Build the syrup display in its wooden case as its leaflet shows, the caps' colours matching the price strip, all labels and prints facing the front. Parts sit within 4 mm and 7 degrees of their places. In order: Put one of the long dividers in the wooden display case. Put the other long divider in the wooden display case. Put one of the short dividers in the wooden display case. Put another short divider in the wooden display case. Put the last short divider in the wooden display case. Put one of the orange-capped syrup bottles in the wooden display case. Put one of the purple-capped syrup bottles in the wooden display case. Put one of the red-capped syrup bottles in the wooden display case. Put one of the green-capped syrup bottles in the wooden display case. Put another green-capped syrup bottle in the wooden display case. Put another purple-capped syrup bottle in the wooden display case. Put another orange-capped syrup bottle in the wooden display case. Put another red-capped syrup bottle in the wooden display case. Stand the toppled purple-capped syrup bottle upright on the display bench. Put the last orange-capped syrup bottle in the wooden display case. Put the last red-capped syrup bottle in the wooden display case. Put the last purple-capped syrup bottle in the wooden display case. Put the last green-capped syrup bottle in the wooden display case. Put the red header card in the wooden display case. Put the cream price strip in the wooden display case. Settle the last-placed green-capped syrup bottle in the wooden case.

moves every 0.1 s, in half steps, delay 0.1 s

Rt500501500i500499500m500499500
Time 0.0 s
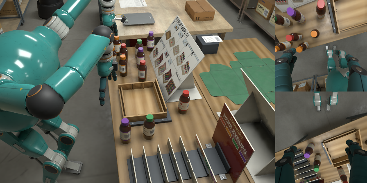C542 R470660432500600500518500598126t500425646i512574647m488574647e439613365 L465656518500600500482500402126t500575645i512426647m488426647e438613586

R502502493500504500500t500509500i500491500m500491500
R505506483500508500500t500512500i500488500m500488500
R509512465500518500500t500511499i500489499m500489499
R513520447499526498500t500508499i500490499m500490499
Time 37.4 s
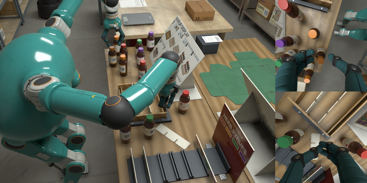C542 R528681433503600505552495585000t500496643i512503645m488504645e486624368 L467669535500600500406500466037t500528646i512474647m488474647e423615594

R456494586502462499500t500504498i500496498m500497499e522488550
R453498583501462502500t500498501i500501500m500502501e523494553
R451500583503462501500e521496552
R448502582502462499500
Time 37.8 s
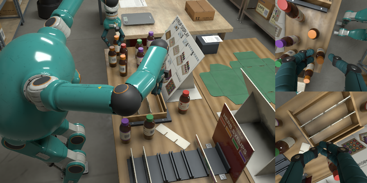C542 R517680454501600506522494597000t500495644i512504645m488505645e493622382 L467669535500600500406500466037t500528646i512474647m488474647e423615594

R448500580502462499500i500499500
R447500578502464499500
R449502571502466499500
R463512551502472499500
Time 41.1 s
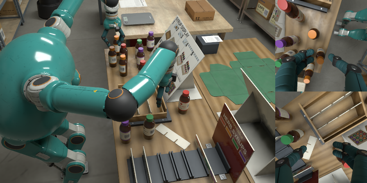C542 R528676434499600503537497593063t500456644i512536637m488536637e487623369 L467669535500600500406500466037t500528646i512474647m488474647e423615594

R536568440496532499500i500499498
R533580448496530499500t500503495
R531584451497530499500t500501500i500499499m500499499e500526487
R526570459499526498500t500502502i500497499m500497499
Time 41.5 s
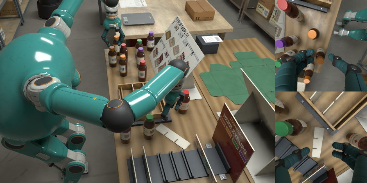C542 R536691421500600501557500582053t500464634i512534634m488534634e486629365 L467669535500600500406500466037t500528646i512474647m488474647e423615594

R517548471499518498500t500501499i500501500m500501500
R509528482498510501500t500500497i500501500
R504512494
hold
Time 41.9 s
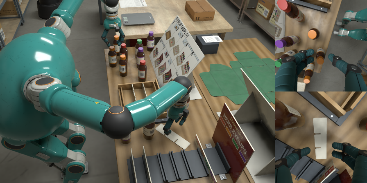C542 R539700415500600500566500575052t500465634i512534634m488534634e486631364 L467669535500600500406500466037t500528646i512474647m488474647e423615594

R500500500
hold
R500508500
R498526501500502500500
R496544501
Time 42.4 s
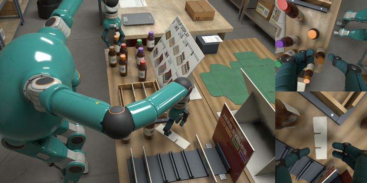C542 R539701415500600500567500575053t500464633i512534634m488535634e486632364 L467669535500600500406500466037t500528646i512474647m488474647e423615594

R496550501
R498546501
R500534500
R500522500
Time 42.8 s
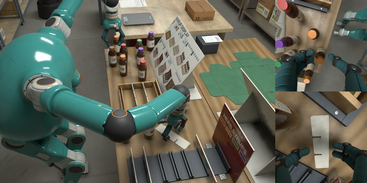C542 R538711416500600500567501574053t500464633i512534634m488535634e487636364 L467669535500600500406500466037t500528646i512474647m488474647e423615594

hold
hold
Rt500504498i500496497m500496497
Rt500505497i500495497m500495497
Ri500495498
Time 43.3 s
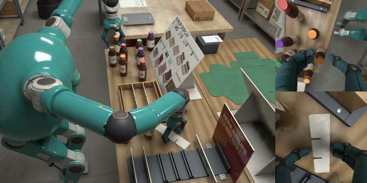C542 R538714416500600500567500574049t500466631i512532632m488533632e487637364 L467669535500600500406500466037t500528646i512474647m488474647e423615594

Rt500503499i500496499m500496499
Ri500495500m500494500
Ri500495500m500495500
Rt500507500i500495500m500495500
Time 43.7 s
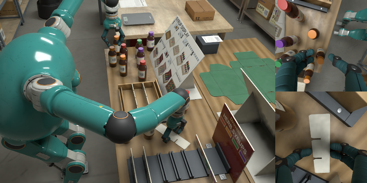C542 R538714416500600500567500574041t500470630i512528631m488528631e487637364 L467669535500600500406500466037t500528646i512474647m488474647e423615594

Rt500506500i500495500m500495500
Ri500495500m500495500
Rt500503500i500495500m500495500
Rt500503500i500495500m500495500
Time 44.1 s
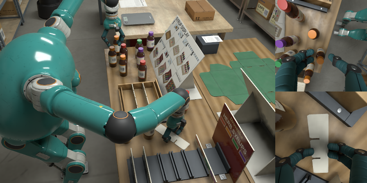C542 R538714416500600500567500574029t500475630i512522631m488522631e487637364 L467669535500600500406500466037t500528646i512474647m488474647e423615594

Rt500503500i500495500m500495500
Rt500504500i500495500m500495500
Rt500504500i500495500m500495500
Rt500504500i500495500m500495500
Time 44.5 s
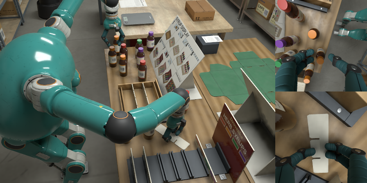C542 R538714416500600500567500574018t500480630i512515631m488515631e487637364 L467669535500600500406500466037t500528646i512474647m488474647e423615594

Rt500504500i500495500m500495500
Rt500505500i500495500m500495500
Rt500505500i500495500m500495500
Rt500505500i500495500m500495500
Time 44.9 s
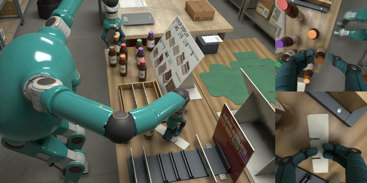C542 R538713416500600500567500574007t500485630i512509631m488509631e487637364 L467669535500600500406500466037t500528646i512474647m488474647e423615594

Rt500505500i500496500m500495500
Rt500505499
Rt500505499
Rt500500499m500499499
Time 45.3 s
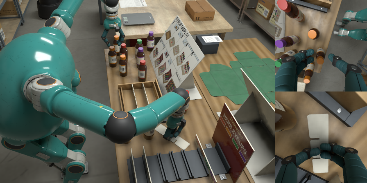C542 R538713416500600500567500574000t500491630i512505631m488504631e487637364 L467669535500600500406500466037t500528646i512474647m488474647e423615594

Rt500501499i500497499m500498499
Rt500502498i500497498m500497498
hold
hold
Rt500501500i500499500m500500499
Rm500501500
Rm500500501
Rm500499500
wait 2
R500494500
R500488500
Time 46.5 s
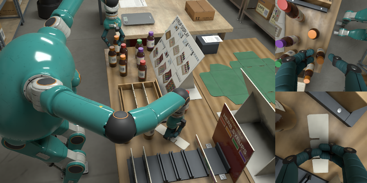C542 R538714416500600500567500574000t500493629i512503630m488503630e487637364 L467669535500600500406500466037t500528646i512474647m488474647e423615594

R500484500
R500484500
R500482500
R500480500e497486497
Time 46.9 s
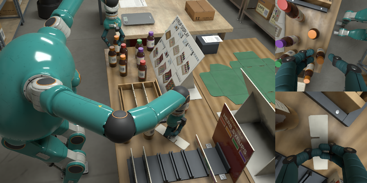C542 R538710416500600500567500574000t500493629i512503630m488503630e487636364 L467669535500600500406500466037t500528646i512474647m488474647e423615594

R500476500e494482500
R500476500
R499486498
R500494500
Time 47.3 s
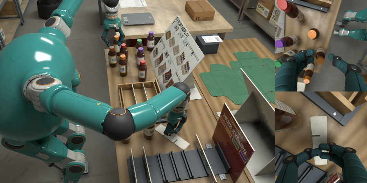C542 R538705415500600500567500574000t500493629i512503630m488503630e486633364 L467669535500600500406500466037t500528646i512474647m488474647e423615594

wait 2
Rt500498500i500502500m500502500
Rt500489502i500513501m500513501
Rt500479502i500524501m500524501
Rt500477501i500520500m500520500
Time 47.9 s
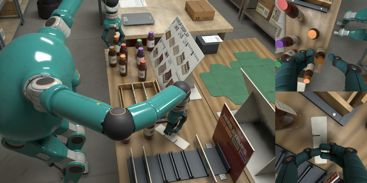C542 R538705415500600500567500574000t500489629i512506630m488506630e486633364 L467669535500600500406500466037t500528646i512474647m488474647e423615594

Ri500518500m500518500
hold
Rm500506500
hold
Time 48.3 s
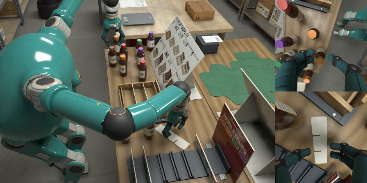C542 R538705415500600500567500574045t500467630i512529631m488529631e486633364 L467669535500600500406500466037t500528646i512474647m488474647e423615594

hold
Rt500501500
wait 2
R500514500500502500500
R497530499
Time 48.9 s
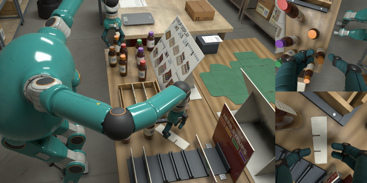C542 R538705415500600500567500574048t500467630i512532631m488532631e486633364 L467669535500600500406500466037t500528646i512474647m488474647e423615594

R497536499
R497534499
R499528498
R500522500
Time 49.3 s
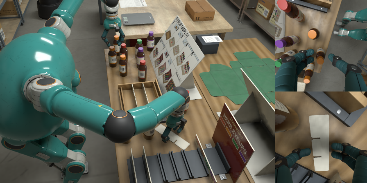C542 R538713415500600500568501573048t500467630i512532631m488532631e487636364 L467669535500600500406500466037t500528646i512474647m488474647e423615594

R500512500
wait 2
Rt500504500i500495500m500495500
hold
Ri500495500m500495500
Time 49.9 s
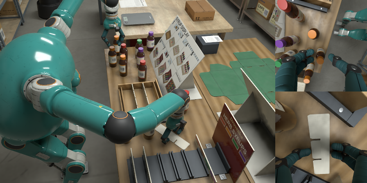C542 R538714415500600500568500573046t500468630i512531631m488531631e487637364 L467669535500600500406500466037t500528646i512474647m488474647e423615594

Rt500506500i500495500m500495500
Ri500495500m500495500
Rt500500499i500499500m500499500
Rt500502499i500498499m500498499
Ri500497499
Rt500504499m500497499
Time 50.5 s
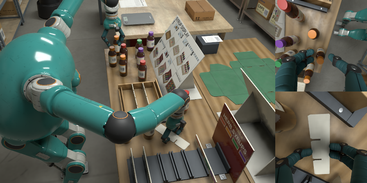C542 R538714415500600500568500573038t500471629i512526630m488526630e487637364 L467669535500600500406500466037t500528646i512474647m488474647e423615594

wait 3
R499498498
R499490498
R500484500
R500480500
R500480500
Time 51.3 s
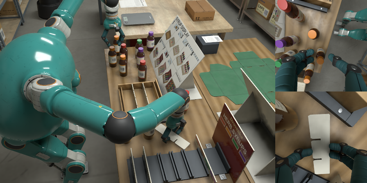C542 R538713415500600500568500573037t500472629i512526630m488526630e487636364 L467669535500600500406500466037t500528646i512474647m488474647e423615594

R500480500
R500478500
R500476500
R500484500
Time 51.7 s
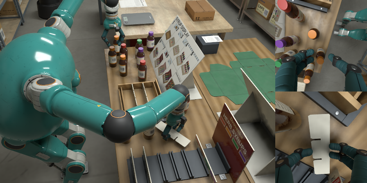C542 R538708415500600500568500573037t500472629i512526630m488526630e486634363 L467669535500600500406500466037t500528646i512474647m488474647e423615594

hold
hold
R500484500
R500468500
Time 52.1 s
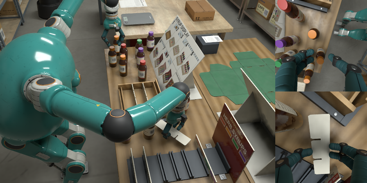C542 R538706415500600500568500573037t500472629i512526630m488526630e486633363 L467669535500600500406500466037t500528646i512474647m488474647e423615594

R501458502e494476500
R497458503500496500500
R487460517500484500500
R474468535500474500500
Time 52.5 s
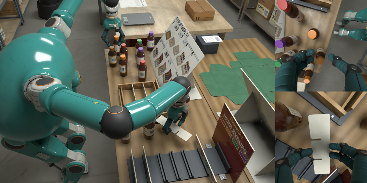C542 R537698415500600500567500574037t500472629i512526631m488526630e485630363 L467669535500600500406500466037t500528646i512474647m488474647e423615594

R465470546500468500500
R461470552500466500500
R458476555499466503500
R457484558499464503500
